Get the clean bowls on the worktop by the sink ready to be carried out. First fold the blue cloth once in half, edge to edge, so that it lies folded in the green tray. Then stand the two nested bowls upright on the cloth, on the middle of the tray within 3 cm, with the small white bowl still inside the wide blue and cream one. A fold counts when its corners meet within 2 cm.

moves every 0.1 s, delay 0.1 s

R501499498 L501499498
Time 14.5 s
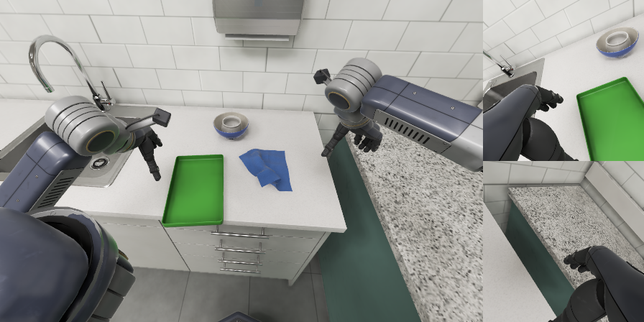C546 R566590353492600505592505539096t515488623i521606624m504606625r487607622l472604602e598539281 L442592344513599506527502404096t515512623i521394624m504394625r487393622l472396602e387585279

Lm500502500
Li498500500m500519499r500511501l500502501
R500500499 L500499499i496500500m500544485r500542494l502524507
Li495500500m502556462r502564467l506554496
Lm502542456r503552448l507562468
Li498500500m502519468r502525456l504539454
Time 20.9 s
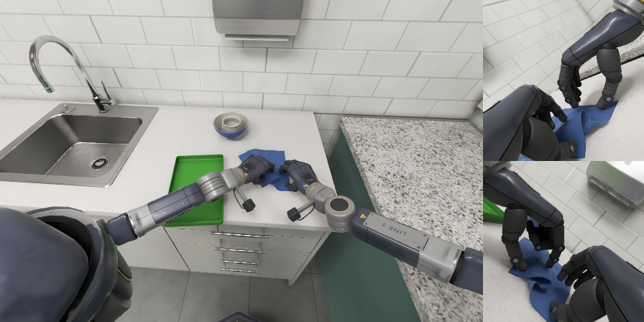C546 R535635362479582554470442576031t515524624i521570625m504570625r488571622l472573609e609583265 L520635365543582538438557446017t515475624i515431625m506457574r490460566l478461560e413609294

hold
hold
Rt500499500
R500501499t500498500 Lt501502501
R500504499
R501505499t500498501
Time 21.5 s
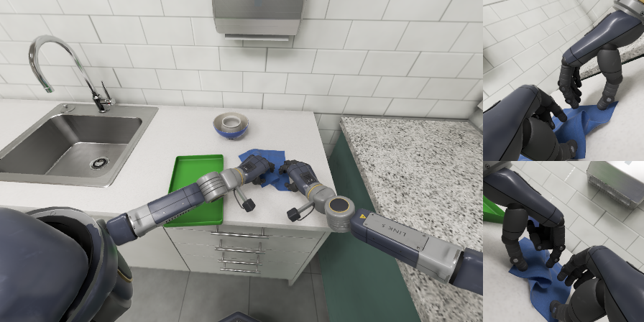C546 R535635362479582554470442576030t515525624i521570625m504570625r488571622l472573609e609583264 L520635365543582538438557446017t515476624i515431625m506457574r490460566l478461560e413609294

R501507499
R500499500t500495502 Lt500502500
R499497500t500491502
Rt500492501
Rt500493501
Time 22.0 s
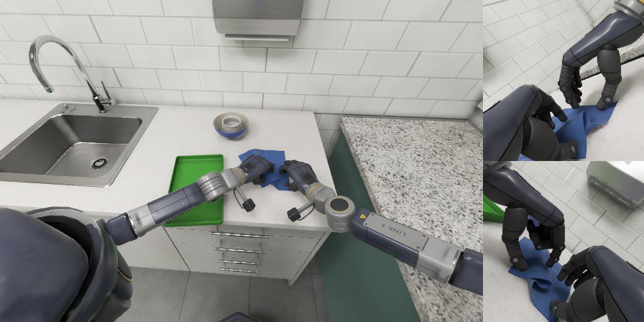C546 R535635362479582554470442576029t515526625i521570625m504570625r488571622l472573609e609584264 L520635365543582538438557446017t516476624i515431625m506457574r490460566l478461560e413609294

hold
Rt500493501
R500502498
R501503498t500493500 L499501499t499503500
R504503497499500499500t500492500 L497502498
R509503495 L494502496
R513503494 L491502493
R515503493t498490501 L489501491t499505501
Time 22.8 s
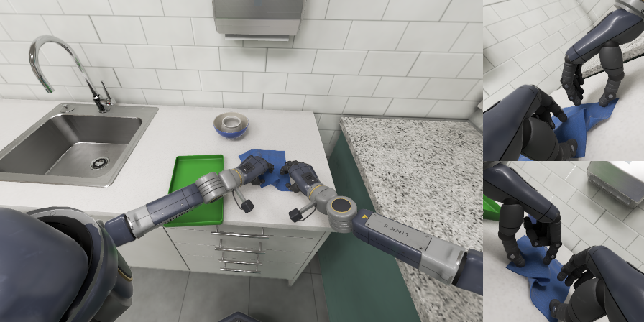C546 R537635361479582553470443576029t516526624i521570625m504570625r488571622l472573609e610583263 L518635365543582538439557446016t515475624i515431625m506457574r490460566l478461560e412609293

R516502492 L489501490
R516502490t497489502 L490501488t499506501
R514502487t497489502 L492501484t499507501
R512502482 L494501480
R508503477t498489501 L496502477
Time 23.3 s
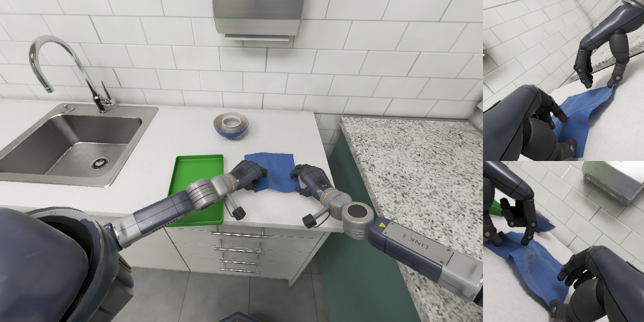C546 R545635357479582553470443576030t515525624i521570625m504570625r488571622l472573609e614584255 L513635359543582538439558446015t514474624i515431625m506457574r490460566l478461560e407609286

R503503474t498488501e507503479 L498502476t500508502
R500503473t499488501e506502480 L498502476t501508502
R499503472t500488501e505503480 L498502477t501509502
R498503475e504504481 L498502480t502509501
R498503481t501488501e503503485 L499502484
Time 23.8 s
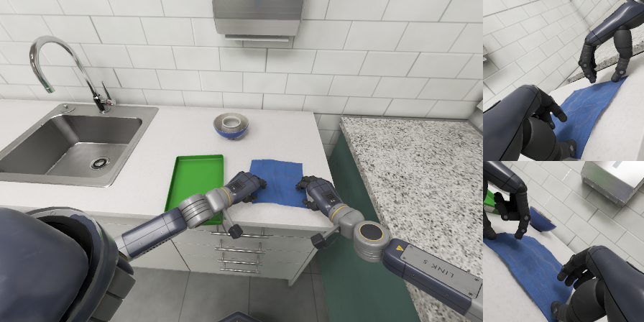C546 R547635344480582553470443576030t513525624i521570625m504570625r488571622l472573609e618585244 L511635347543582538439558446016t514474625i515431625m506457574r490460566l478461560e406612274

R499503488t502488501e501502491 L499502489t502510501
R500503494e500502495
Rt502488502e500502498
Rt502488502 L500503499
Rt503488502
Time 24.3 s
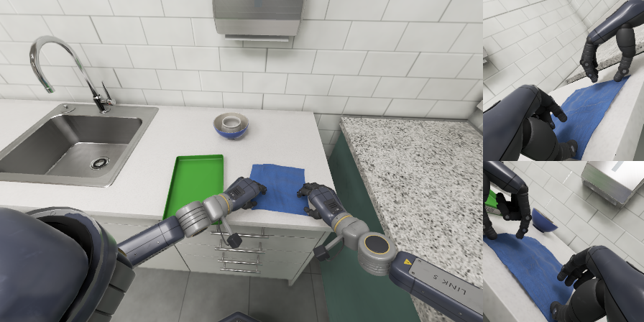C546 R547635339480582553470443576031t514524624i521570625m504570625r488571622l472573609e619585240 L511635342543582538439558446017t515476625i515431625m506457574r490460566l478461560e405612270

R499501499 L500501499498498501500t502509500
R499496499500501500500t503488501 L501498500495495503500
R499490498 L502494500493492505500
R500484498500502501500t501493500e505483506 L502490500490490507500
R504478497501503501500t499503499e506479504 L503488499489489508500t499499500
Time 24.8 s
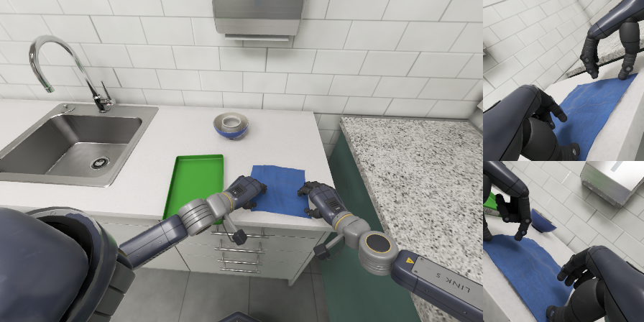C546 R547633338480582553470443577040t517515626i521570625m504570625r488571622l472573609e620582241 L511634342537586535440551438024t516482625i515431625m506457574r490460566l478461560e409616269

R509477494501503500500t499509499e507478497 L505490498488489508500t499494500
R515478492501504500500t498510499 L507494497489489507500t499493500e547520508
R519480490500504500500 L508498496489490507500e541513513
R522482489500504500500 L507501495489490508500t499497500e526502529
R524482488501504500500 L509502495489489508500e516491546
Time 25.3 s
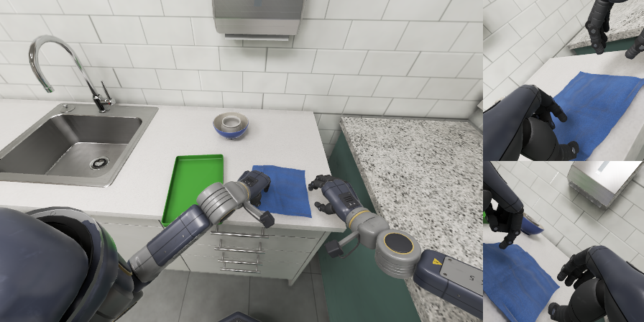C546 R553621336483582555476442578033t515522625i521570625m504570625r488571622l472573609e624570238 L514630341519596520449527418019t516478625i515431625m506457574r490460566l478461560e431626275

R525481487501504500500t500501500 L510501497489488508500e517486552
R526480487500504500500 L511500496488489507500
R526480487500504500500 L512501496488489507500
R527480486500504500500 L510504496489491507500
R525481487501504500500 L508506497490493506500
